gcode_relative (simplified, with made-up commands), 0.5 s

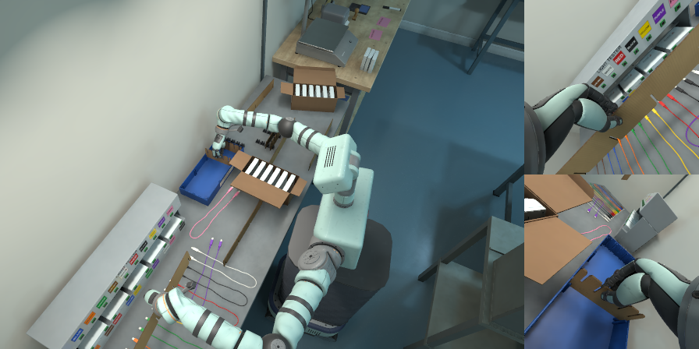R 618 -246 89, -6 2 -100, 24 97 1, 0, tips 12 33 104, 20 44 105, 5 46 105. L 516 483 243, 0 0 -100, -99 10 0, 0, tips 13 -34 104, 20 -46 106, 6 -44 105. Base. Camera 156 661 1348, 15 -56 -81, -95 -31 3

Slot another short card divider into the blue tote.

T1 G91 G1 X-0.7 Y-0.5 Z-29.3 A0.2 B-0.2 C0.0 S0.0
T1 M100 (thumb) -1.3 -6.6 3.0
T1 M100 (index) 1.4 4.3 2.1
T1 M100 (middle) 0.3 2.7 1.7
T2 G91 G1 X0.0 Y0.0 Z0.0 A0.0 B0.0 C0.0 S0.3
